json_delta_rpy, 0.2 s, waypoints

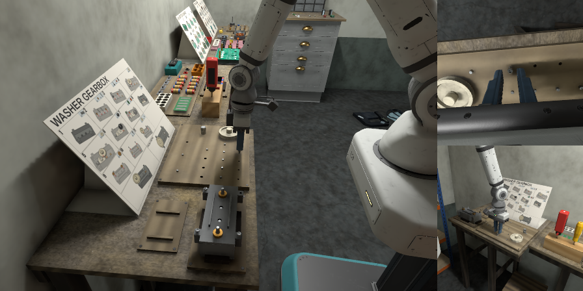R 477 -125 37, 0 1 -100, -8 100 1, 20. Base. Camera 429 581 517, 13 -81 -57, -99 -17 1

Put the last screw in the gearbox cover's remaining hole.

{"arm": {"position": {"x": 0.1, "y": -0.3, "z": -1.7}, "rotation": {"roll": -0.3, "pitch": -0.1, "yaw": 0.0}}, "base": {"forward": 0.1, "left": 0.0, "turn_left": 0.0}}
